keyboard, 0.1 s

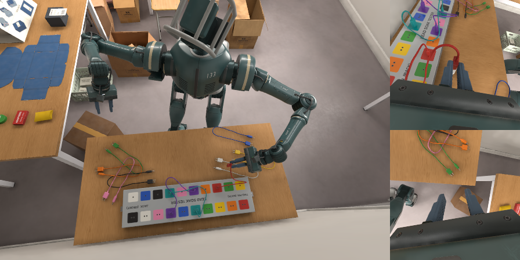R -385 783 443, -18 92 -33, -87 -31 -39, 42. L 222 894 220, -79 60 -8, -10 0 99, 11. Base. Camera 1045, 4 91 41, 100 -4 0

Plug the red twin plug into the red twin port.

L> d8 f1 s12 x11
